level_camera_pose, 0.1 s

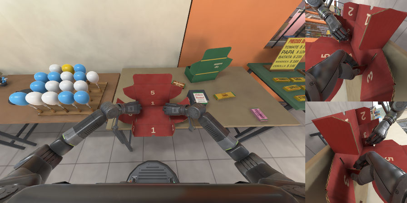R 118 597 397, -2 79 62, -100 0 -3, 18, tips 15 30 124, 20 63 125, 4 63 125, -12 63 121, -28 62 109. L -116 588 403, -1 78 63, -100 0 -2, 0, tips 14 -41 124, 18 -53 125, 5 -53 125, -13 -53 122, -29 -51 109. Base. Head 0 50. Camera 633, 0 78 63, 100 0 0
R530649349498579562400500497018t500500500i500500500m500500500r500500500l500500500 L471647351499578563400500498000t500500500i500500500m500500500r500500500l500500500 B500500500 E500500

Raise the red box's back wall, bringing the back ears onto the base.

R530649349498579562400500497021t500499500i501501500m500502500r500502500l500504500 L471649351499578562400500498000t502473487i501519491m500509495r500504498l502502500 E500499
